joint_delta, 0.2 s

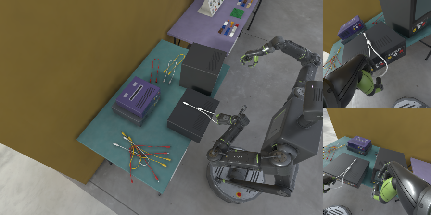R joints 81 94 -53 119 106 -71 37, 383 -336 414, -1 42 -91, 100 0 -1, 11, tips 17 28 106, 18 66 107, 6 44 74, -10 40 66, -22 39 59. L joints 58 16 -89 122 22 -97 102, 354 -47 125, -4 -17 -98, -100 -2 4, 12, tips 18 -28 107, 18 -66 108, 6 -44 71, -10 -41 63, -21 -39 59. Torso joints 454. Base. Camera 404 721 1391, 26 -44 -86, -86 -51 0

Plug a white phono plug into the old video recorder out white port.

Rt500500500i500499500m500500500r500500499l500500500 L501500501500501500500499t500499499i500501500m500500503r500500502l500500500 B500500500
